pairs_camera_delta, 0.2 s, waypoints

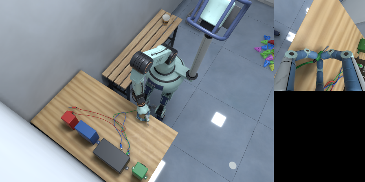R 69 221 1584, 23 82 52, -58 54 -60, 11, tips 0 -14 132, 11 6 131, -12 9 132. Base. Camera 1551, 2 -46 -89

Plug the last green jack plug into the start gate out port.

position x=+1 y=-2 z=-4 rotation rx=+0.0 ry=+0.1 rz=-0.1 grip=-11 thumb thumb_x=+0 thumb_y=+4 thumb_z=-2 index index_x=-3 index_y=-2 index_z=-2 middle middle_x=+6 middle_y=-5 middle_z=-4
